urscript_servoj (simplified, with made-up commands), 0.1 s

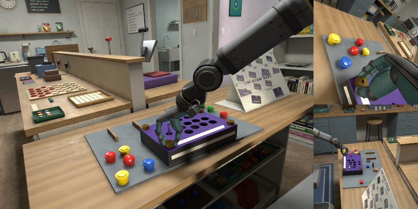R joints -3 4 29 124 -12 16 12, 419 226 82, -1 0 -100, 88 48 -1, 18, tips 12 23 104, 20 53 105, 6 54 104. Torso joints 447. Base. Camera 1 497 358, 82 -47 -31, -51 -86 -6
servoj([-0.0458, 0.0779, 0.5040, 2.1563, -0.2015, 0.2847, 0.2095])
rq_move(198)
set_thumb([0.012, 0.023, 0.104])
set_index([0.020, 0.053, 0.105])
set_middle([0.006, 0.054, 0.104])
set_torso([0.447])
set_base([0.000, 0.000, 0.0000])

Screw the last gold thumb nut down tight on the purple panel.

servoj([-0.2623, 0.0900, 0.3971, 2.1429, -0.7999, 0.4474, 1.1332])
rq_move(245)
set_thumb([0.014, 0.033, 0.101])
set_index([0.019, 0.047, 0.104])
set_middle([0.006, 0.049, 0.103])
set_base([0.000, 0.000, 0.0001])
